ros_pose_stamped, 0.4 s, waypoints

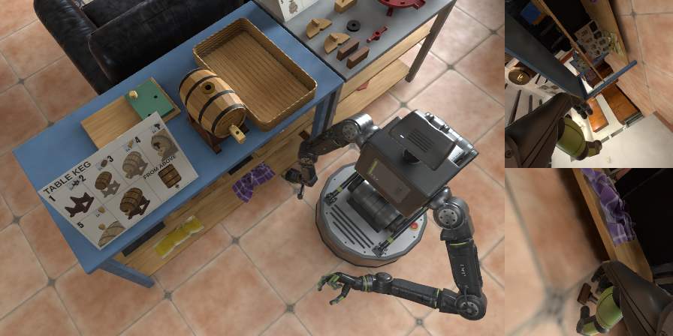R 129 -421 12, -26 -10 -96, 46 -89 -3, 30, tips 16 16 107, 16 78 107, 6 44 74, -10 40 66, -21 39 60. L 496 148 486, 100 -1 -1, 1 100 0, 50, tips 15 -14 125, 23 -79 125, 6 -79 125, -10 -40 66, -22 -39 60. Base. Camera 761 127 2035, -23 -34 -91, -77 63 -4
right_pose: {position: {x: 0.1290, y: -0.4208, z: 0.0125}, orientation: {x: 0.962, y: 0.236, z: -0.138, w: 0.020}}
right_gripper: {position: 0.0302}
right_thumb: {thumb_x: 0.0156, thumb_y: 0.0156, thumb_z: 0.1073}
right_index: {index_x: 0.0161, index_y: 0.0781, index_z: 0.1074}
right_middle: {middle_x: 0.0062, middle_y: 0.0435, middle_z: 0.0741}
right_ring: {ring_x: -0.0099, ring_y: 0.0402, ring_z: 0.0664}
right_little: {little_x: -0.0215, little_y: 0.0390, little_z: 0.0596}
left_pose: {position: {x: 0.4957, y: 0.1483, z: 0.4856}, orientation: {x: 0.003, y: 0.710, z: -0.001, w: 0.704}}
left_gripper: {position: 0.0497}
left_thumb: {thumb_x: 0.0146, thumb_y: -0.0142, thumb_z: 0.1245}
left_index: {index_x: 0.0232, index_y: -0.0792, index_z: 0.1253}
left_middle: {middle_x: 0.0061, middle_y: -0.0787, middle_z: 0.1250}
left_ring: {ring_x: -0.0099, ring_y: -0.0402, ring_z: 0.0659}
left_little: {little_x: -0.0216, little_y: -0.0391, little_z: 0.0595}
base: {forward: 0.0000, left: 0.0000, turn_left: 0.000}

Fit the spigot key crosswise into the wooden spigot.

right_pose: {position: {x: 0.1276, y: -0.4224, z: -0.0041}, orientation: {x: 0.961, y: 0.239, z: -0.134, w: 0.020}}
right_gripper: {position: 0.0303}
right_thumb: {thumb_x: 0.0163, thumb_y: 0.0154, thumb_z: 0.1068}
right_index: {index_x: 0.0161, index_y: 0.0787, index_z: 0.1070}
right_middle: {middle_x: 0.0063, middle_y: 0.0435, middle_z: 0.0738}
right_ring: {ring_x: -0.0100, ring_y: 0.0402, ring_z: 0.0665}
right_little: {little_x: -0.0213, little_y: 0.0391, little_z: 0.0597}
left_pose: {position: {x: 0.4958, y: 0.1484, z: 0.4855}, orientation: {x: 0.003, y: 0.711, z: -0.002, w: 0.704}}
